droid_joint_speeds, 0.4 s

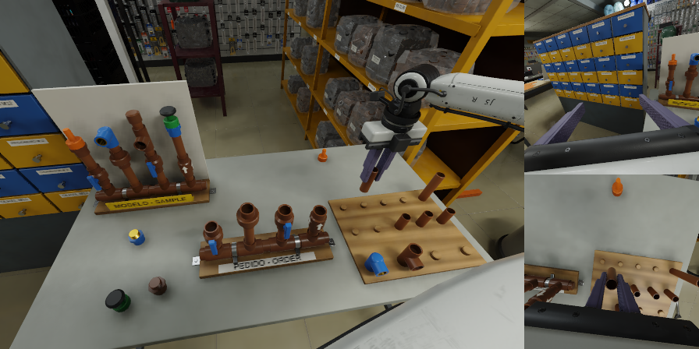R joints 94 79 -102 94 -90 82 31, 423 -484 163, 1 0 -100, -27 -96 0, 24. L joints -38 21 40 133 -141 29 0, 416 485 243, 96 20 -21, 21 -98 0, 128. Torso joints 396. Base. Head -24 45. Camera 144 -33 608, 65 -29 -71, -41 -91 0

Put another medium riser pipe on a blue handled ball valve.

[0.30, -0.24, 0.01, 0.42, 0.12, 0.26, 0.65, 1.00, 0.00, 0.00, -0.01, 0.00, 0.00, -0.01, 0.00, 0.00, 0.003, 0.000, 0.000, 0.000, 0.00, 0.00]
